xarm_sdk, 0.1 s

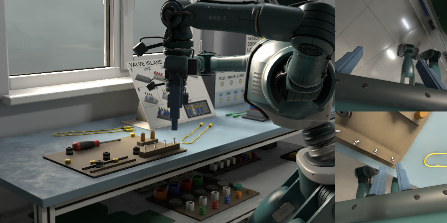R 382 -148 91, 0 0 -100, 3 -100 0, 21. L 348 370 259, 0 0 -100, 0 -100 0, 110. Base. Camera 287 1441 475, 7 -98 -21, -100 -8 1
right.set_servo_cartesian([382.5, -148.4, 91.0, 179.7, 0.1, 1.8])
right.set_gripper_position(163)
left.set_servo_cartesian([347.7, 370.2, 258.7, -180.0, 0.0, 0.1])
left.set_gripper_position(850)
base.move(0.0, 0.0, 0.0)

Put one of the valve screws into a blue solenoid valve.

right.set_servo_cartesian([383.0, -150.4, 80.9, 179.8, -0.2, 2.3])
left.set_servo_cartesian([347.6, 369.9, 258.8, -180.0, 0.0, 0.1])
